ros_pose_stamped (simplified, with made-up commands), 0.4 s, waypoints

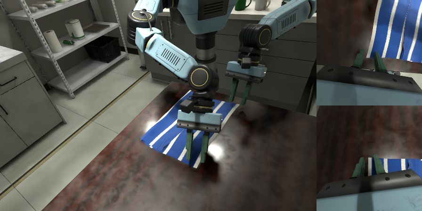R 703 -284 32, 58 -32 -75, -50 -87 -1, 27. L 521 -76 30, 27 -31 -91, -77 -64 -1, 30. Camera 1022 -373 493, -78 4 -63, 17 97 -15
right_pose: {position: {x: 0.7029, y: -0.2844, z: 0.0316}, orientation: {x: 0.903, y: -0.244, z: 0.342, w: 0.085}}
right_gripper: {position: 0.0272}
left_pose: {position: {x: 0.5211, y: -0.0756, z: 0.0304}, orientation: {x: 0.886, y: -0.415, z: 0.191, w: 0.085}}
left_gripper: {position: 0.0298}

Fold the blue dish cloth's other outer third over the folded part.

right_pose: {position: {x: 0.7037, y: -0.2852, z: 0.0144}, orientation: {x: 0.902, y: -0.244, z: 0.345, w: 0.086}}
left_pose: {position: {x: 0.5219, y: -0.0740, z: 0.0133}, orientation: {x: 0.886, y: -0.415, z: 0.191, w: 0.085}}
